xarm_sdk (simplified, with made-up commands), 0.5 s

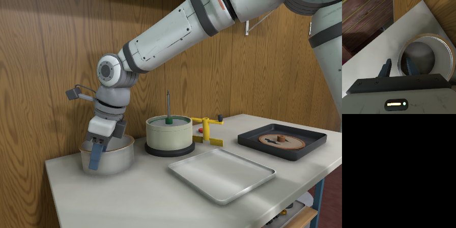R 601 202 46, 30 16 -94, 70 -71 10, 42. Camera 136 413 262, 68 -70 -22, -72 -69 -3
arm.set_servo_cartesian([601.1, 201.6, 45.9, 173.9, -19.2, 46.6])
arm.set_gripper_position(325)

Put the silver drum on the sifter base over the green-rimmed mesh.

arm.set_servo_cartesian([600.9, 201.3, 45.6, 173.9, -19.2, 46.5])
arm.set_gripper_position(16)
